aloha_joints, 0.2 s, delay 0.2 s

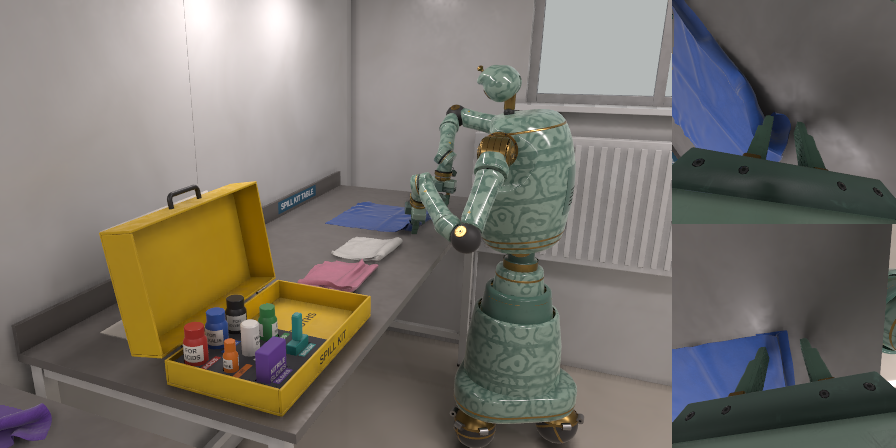R joints 111 28 -123 131 -126 75 -6, 353 -111 26, 8 0 -100, -100 1 -8, 45. L joints 10 44 -15 140 89 -106 -74, 360 187 27, 25 -42 -87, -35 80 -48, 30. Torso joints 289. Base. Camera -260 2138 667, 41 -86 -30, -90 -43 -1
[0.177, 0.775, -0.264, 2.445, 1.545, -1.848, -1.287, 0.28, 1.937, 0.488, -2.140, 2.284, -2.204, 1.311, -0.102, 0.40, 0.289, 0.000, 0.000, 0.000]

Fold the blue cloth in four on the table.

[0.147, 0.826, -0.189, 2.481, 1.617, -1.851, -1.280, 0.28, 1.967, 0.498, -2.119, 2.319, -2.176, 1.331, -0.101, 0.47, 0.289, 0.000, 0.000, 0.000]
